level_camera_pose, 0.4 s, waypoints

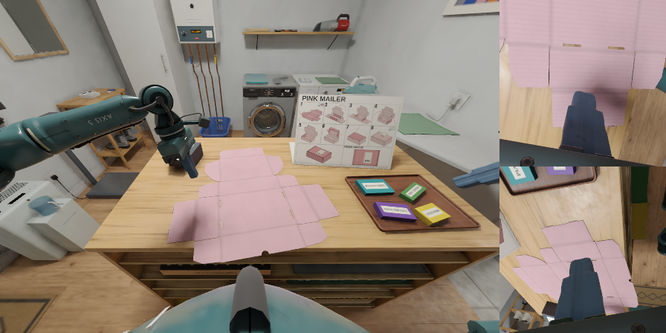R 409 225 223, -33 89 32, -1 34 -94, 0. L -166 328 360, 22 97 -12, 0 -12 -99, 0. Base. Head 0 40. Camera 484, 0 64 77, 100 0 0
R602556306467589532499534406000 L459582340522597488500488401000 B500500500 E500500

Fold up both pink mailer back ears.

L445580350490599498518500402000
